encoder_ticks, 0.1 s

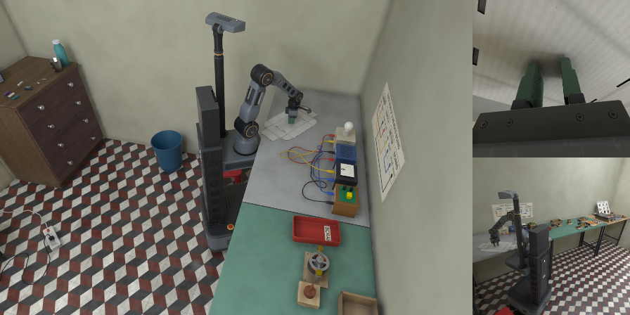R joints -19 10 124 0 47 39, 396 115 19, -1 0 -100, -34 -94 1, 26. Torso joints 442. Base. Camera -320 -1351 1195, 17 70 -69, 97 -23 1
1832,2161,3460,2048,2578,2491,26,442,0,0,2048

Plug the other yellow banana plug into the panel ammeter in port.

1832,2124,3442,2048,2633,2491,66,442,0,0,2048
